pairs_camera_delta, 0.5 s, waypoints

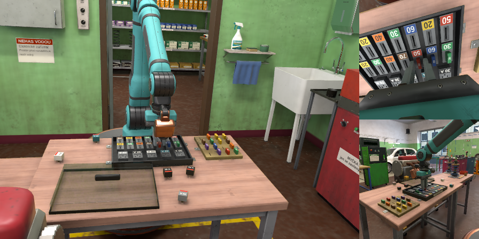R -76 85 1135, -7 93 36, 98 -1 22, 22. Camera 532, 7 -93 -36

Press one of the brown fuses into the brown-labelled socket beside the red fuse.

position x=+47 y=-35 z=+5
